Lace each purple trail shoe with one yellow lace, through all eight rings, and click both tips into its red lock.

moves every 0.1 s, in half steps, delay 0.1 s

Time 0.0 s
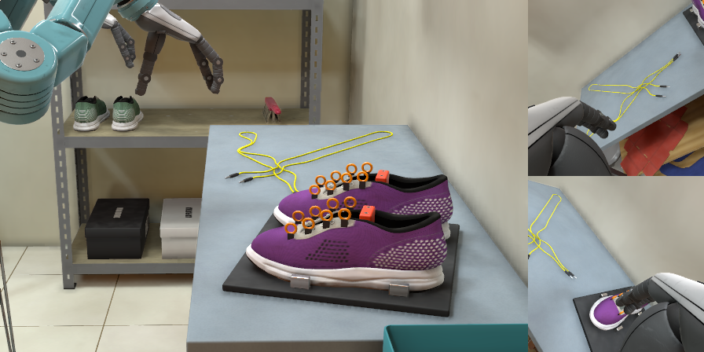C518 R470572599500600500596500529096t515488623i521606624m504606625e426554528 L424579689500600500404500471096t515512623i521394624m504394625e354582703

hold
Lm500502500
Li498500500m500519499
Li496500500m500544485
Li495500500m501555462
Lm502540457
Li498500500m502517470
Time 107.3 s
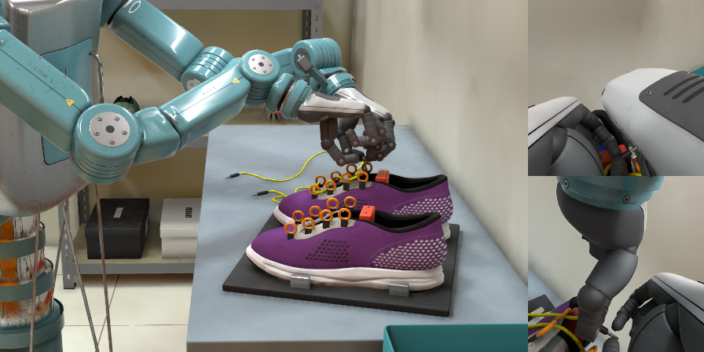C518 R546600589542588479590456493005t517531607i519560608m506543568e448584556 L547603594489582444403503524000t518463606i519447608m506456563e480584679

Rm500500505
hold
hold
R499498494 L504494501
R497496488 L509486504
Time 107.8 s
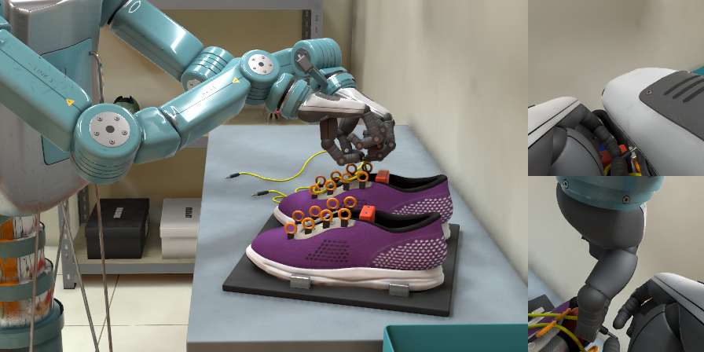C518 R546600589542588479590456493004t517533607i518561608m506543574e448584556 L547603594489582444403503524000t518463606i519447608m506456563e480584679

R493494481501498496500 L517472510504500499500e517474504
R489494474504496491500 L523464517512502497500
R485498467510492483500 L526466520521506495500
R481500464515488476500 L521476519531508492500
R478502460515486469500 L519482518535508491500
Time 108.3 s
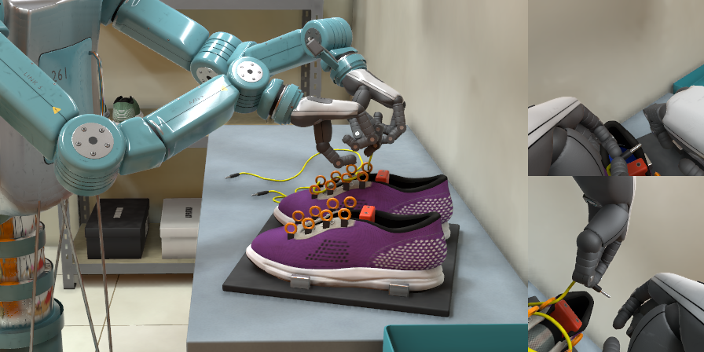C518 R543599582553584486584446495004t517533607i518561608m506543574e440588547 L553595599490589456404503528000t518463606i519447608m506456563e485575678

R478500460515486468500 L517486518536508489500
R478502460515484469500 L517486518536508489500
R480502462517484469500e435524463 L517486518537510491500
R480504462517484469500e436528477 L515482521535510491500
R478504462517486469500e437534495 L517478527534510489500
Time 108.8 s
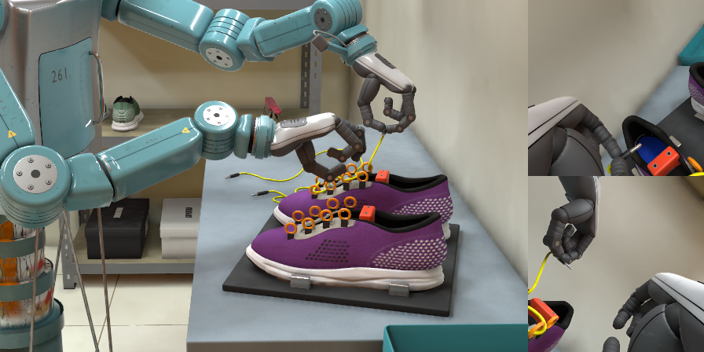C518 R539598573573568504568427496004t517533607i518561608m506543574e426594537 L557592604495599484407501536000t518463606i519447608m506456563e489565674

R481504466514486472500 L519468536532514486500
R485502473511488477500 L521456544529518485500
R490502484508492484500 L522448554527520485500
R496502491 L523442558527522485500
L523438558527524483500
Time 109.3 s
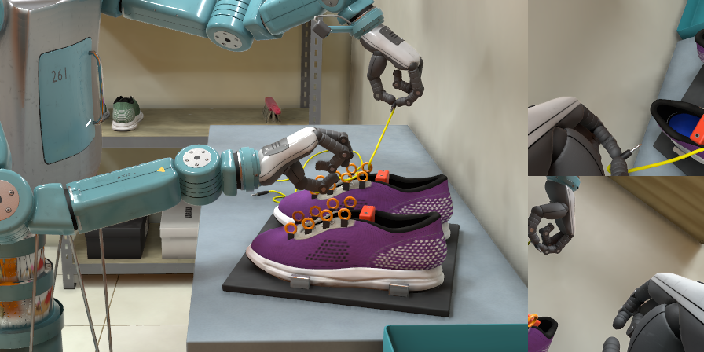C518 R535598567584551518553415494004t517533607i518561608m506543574e414602539 L562582617508599511413502549000t518463606i519447608m506456563e492556675

L523440558527522483500
L521446552525522484500
L519456543525522484500
L515478517524522482500
L510504491521522478500
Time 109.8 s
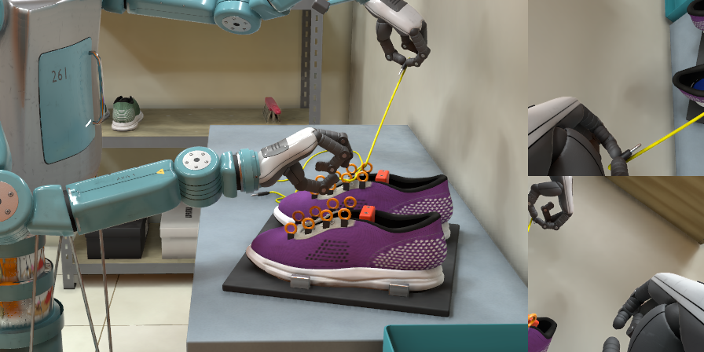C518 R535598567584551518553415494004t517533607i518561608m506543574e413603540 L569568630528591530425501567000t518463606i519447608m506456563e494549683

L509524469519522477500
L507534461518522475500
L506538457518524475500
L506538457518524475500
L506538457518522475500
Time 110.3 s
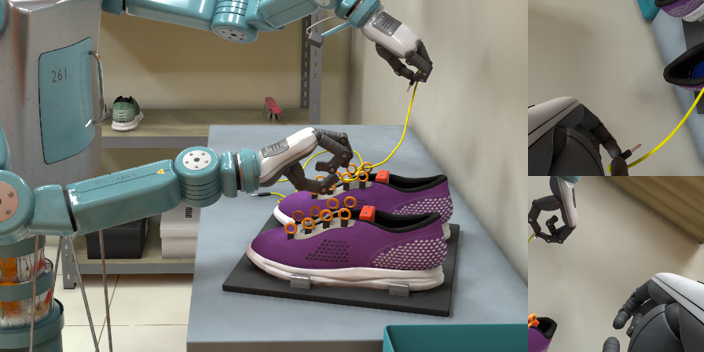C518 R535598567584551518553415494004t517533607i518561608m506543574e413603540 L572574622553577536441503581000t518463606i519447608m506456563e493554682

L506536457517522475500
L504536458517522475500
L499536461517522475500
L487538464514524474500e494528508
L475536467512524472500e493532520
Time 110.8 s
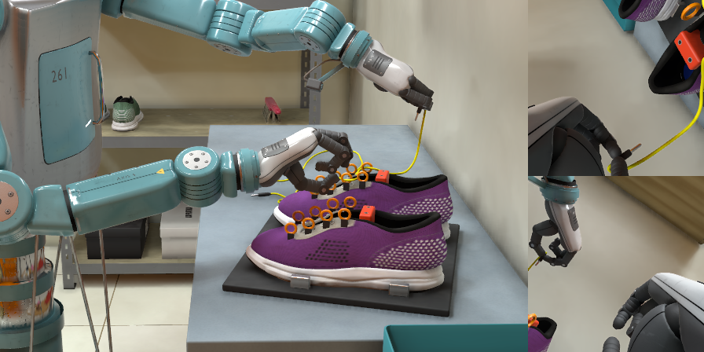C518 R536598567584551518553415494004t517533607i518561608m506543574e413602540 L573583611575556534459500591000t518463606i519447608m506456563e491560679

L466536471509524471500
L460534471509524471500
L453536466509522471500
L447538462507522471500
L449538461504518476500
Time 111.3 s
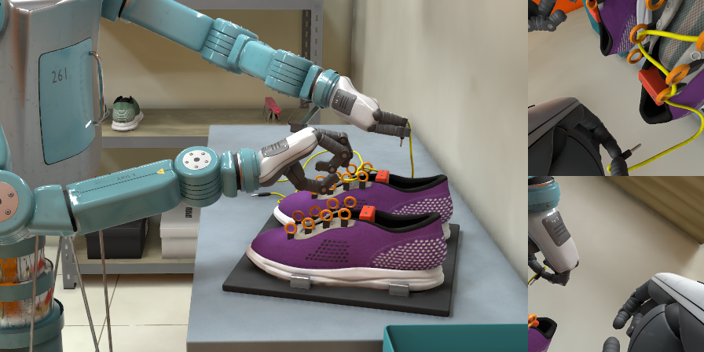C518 R536598567584551518553415494004t517533607i518561608m506543574e413603540 L564591602593532520479500598000t518463606i519447608m506456563e489570683

L459532469504514483500
L475524482501508489500
L492514494
L500506498
Lt500490495m500499499
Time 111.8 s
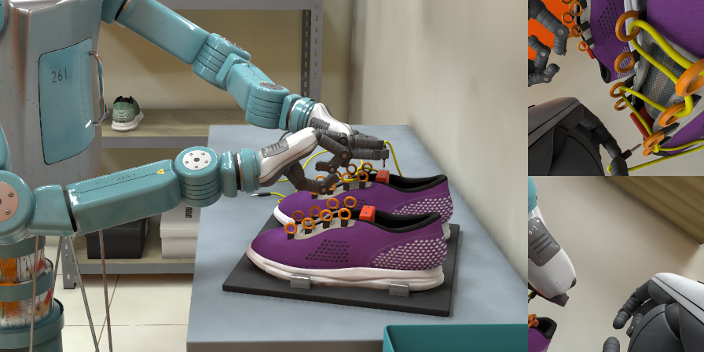C518 R536598567584551518553415494004t517533607i518561608m506543574e413603540 L557597597597521512487501599000t518463606i519447608m506456563e485578683

hold
L500500502
hold
hold
L500502500
L500504502500500502500
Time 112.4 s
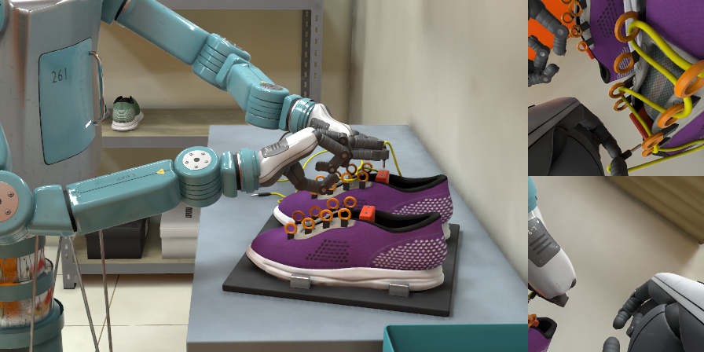C518 R535598567584551518553415494004t517533607i518561608m506543574e413603540 L557597597597521512487501599000t518463606i519447608m506455562e484578683

L500506502
L500506502502500501500
L500510500
L500510500
L500510500
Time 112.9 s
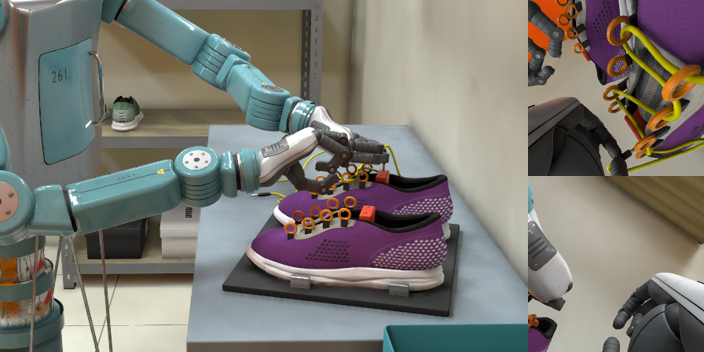C518 R535598567584551518553415494004t517533607i518561608m506543574e413603540 L557599597597522513487499599000t518463606i519447608m506455562e484578683

L500506500
hold
hold
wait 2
L500506500t501489494i503513491
L500512500t502486492i504515489
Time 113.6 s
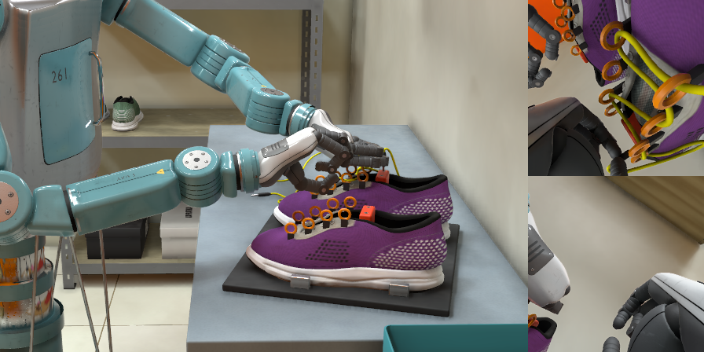C518 R535598567584551518553415494004t517533607i518561608m506543574e413603540 L557600597597522513487499599000t517463606i519447608m506455562e484579682

L500516500t502485491i504516488
L500518500
L500518500
R500502500 L500518500
hold
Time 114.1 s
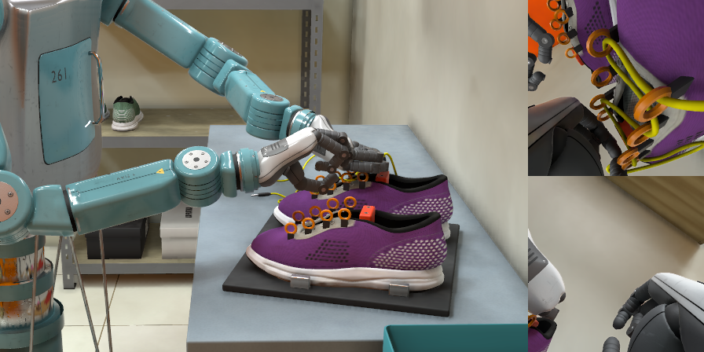C518 R535598567584551518553415494004t517533607i518561608m506543574e413603540 L557603597597521513487500599000t517463606i519447608m506455562e483580682

L500518502
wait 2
R502500500 L500510502
L500504500
L500498500
L500494500e505490503
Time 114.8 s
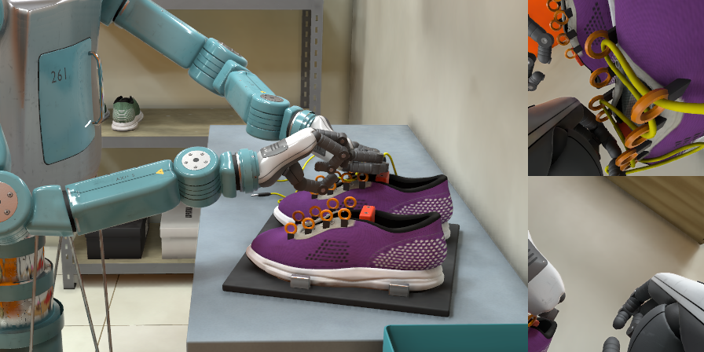C518 R535598567584551518553415494004t517533607i518561608m506543574e413603540 L557603597597522513487500599000t516463606i519447608m506455562e483580682

L500494500500500500500
hold
L500496500
hold
hold
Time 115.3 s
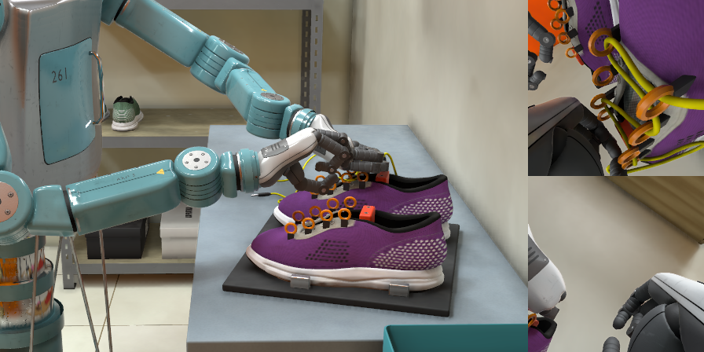C518 R535598567584551518553415494004t517533607i518561608m506543574e413603540 L557602597597522513487499599000t517463606i519448608m506455562e484579682

L500498500
L500506500
L498514500
L498516500
hold
L500508502
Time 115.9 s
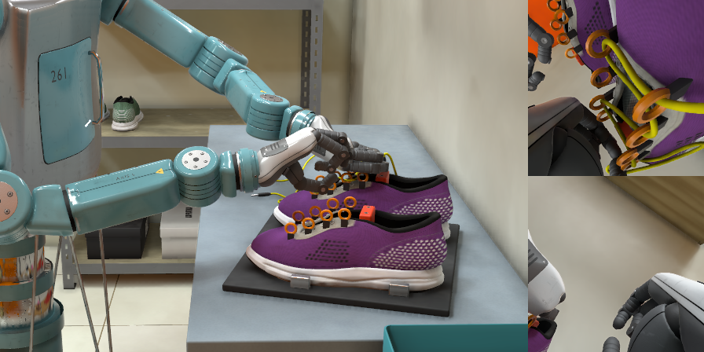C518 R535598567584551518553415494004t517533607i518561608m506543574e413603540 L557603597597521513487500599000t516463606i519448608m506455562e483579682

L500500502
hold
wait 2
L500500500
R500498500 Lt503489494i503512491
R500486500 Lt501496498i501504497
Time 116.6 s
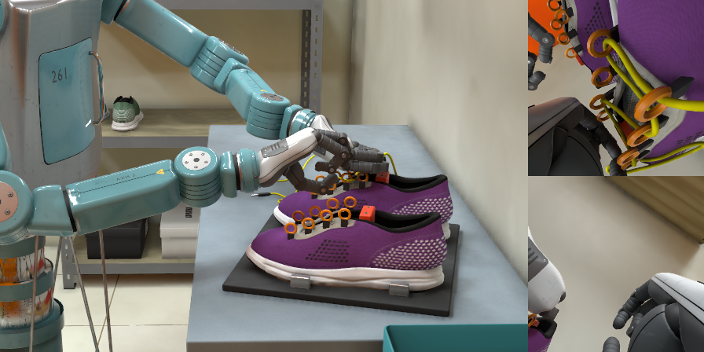C518 R535598567584551518553415494004t517533607i518561608m506543574e413603540 L557603597597522513487499599000t516463606i519448608m506455562e483579682

R500472502500500502500 L500498500t500501500i500499500
R499460502502504508500
R495454505504506516500 Lt500502500i500498500
R494460508504508526500 Lt500503500i500498500
R492472508506510532500 L500498500t500506500i499493500m500501502
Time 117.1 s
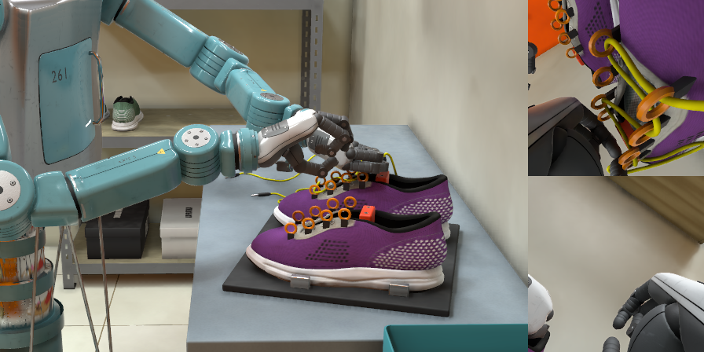C518 R535591567582555517557418492004t517533607i518561608m506543574e416596532 L557602597597522513487499599000t517464606i519446608m506455562e483579682

R492478508507512535500 L494496500t501506501i499491499m500502506
R492480508506512533500e540452480 L489490499t501502500i499494499m500502507
R492482508505510528500e536460489 L485480498499496504500m500501507
R493488506503506522500e526474496 L485468498497490511500t500499500m500500506
R497492503501502512500 L484458496494484518500m500500502
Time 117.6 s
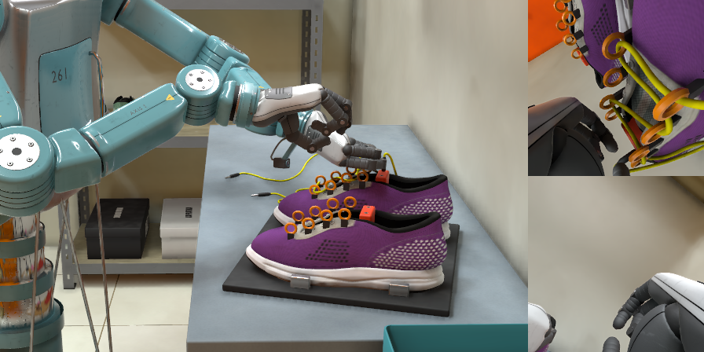C518 R532586569565575513576438481004t517533607i518561608m506543574e425584525 L555600597596523514486499599007t517469606i518437607m506457570e484579682

L489454497494480524500m500500502
R500500500500500502500 L492456500493480529500m500499502
L496462507491482531500
L499474519487486532500
L501484531485490532500
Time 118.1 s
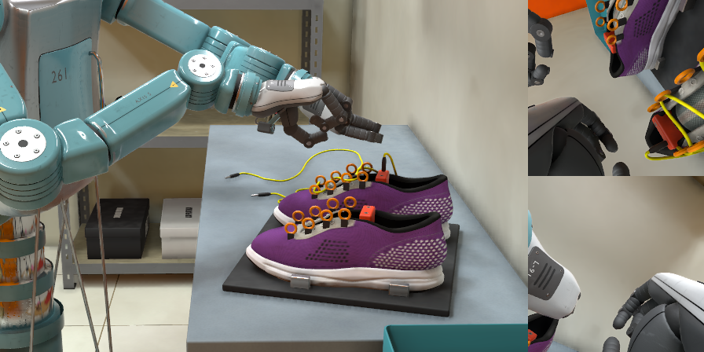C518 R531585570560579513579443480004t517533607i518561608m506543574e427582525 L552590597586544526471501596007t517469606i518437607m506456574e486573678

L503488536485492532500
L505488536483494533500
L505490536483494533500e510484531
L505492538483494533500
L504494540485494532500
